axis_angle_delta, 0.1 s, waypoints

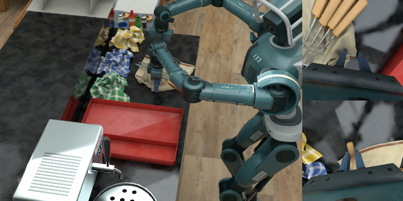R 547 -269 47, 1 0 -100, -97 23 0, 16. L 531 -14 29, 1 1 -100, 0 100 1, 33. Base. Camera 341 1548 1359, 10 -73 -67, -99 -15 1

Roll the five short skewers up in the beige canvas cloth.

right position: 0.0 0.0 0.0; rotation: 0.07 -0.04 1.00 0.6; gripper: 0.9
left position: -0.8 0.0 -0.8; rotation: -0.06 0.06 1.00 6.0
base: 0.0 0.0 0.0
